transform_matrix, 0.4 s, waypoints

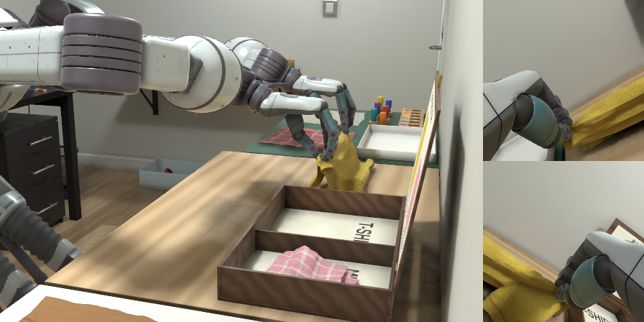R 800 39 109, 45 0 -89, 89 0 45, 0, tips 21 47 153, 30 64 155, 6 61 153. L 800 314 107, 46 1 -89, -89 -1 -46, 0, tips 21 -47 154, 30 -65 155, 6 -60 153. Base. Camera 998 -1203 438, -29 92 -27, 95 30 0
right matrix: 0.001 0.893 0.451 0.800 1.000 0.001 -0.004 0.039 -0.004 0.451 -0.893 0.109; gripper: 0.000; thumb: 0.021 0.047 0.153; index: 0.030 0.064 0.155; middle: 0.006 0.061 0.153
left matrix: 0.011 -0.888 0.459 0.800 -1.000 -0.008 0.008 0.314 -0.003 -0.459 -0.888 0.107; gripper: 0.000; thumb: 0.021 -0.047 0.154; index: 0.030 -0.065 0.155; middle: 0.006 -0.060 0.153
base: 0.000 0.000 0.000

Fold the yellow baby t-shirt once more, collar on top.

right matrix: 0.001 0.820 0.572 0.820 1.000 0.000 -0.002 0.040 -0.002 0.572 -0.820 0.123; thumb: 0.026 0.085 0.135; index: 0.028 0.037 0.142; middle: 0.007 0.051 0.147
left matrix: 0.011 -0.810 0.587 0.818 -1.000 -0.010 0.006 0.315 0.000 -0.587 -0.810 0.120; thumb: 0.027 -0.087 0.134; index: 0.029 -0.037 0.142; middle: 0.007 -0.051 0.148
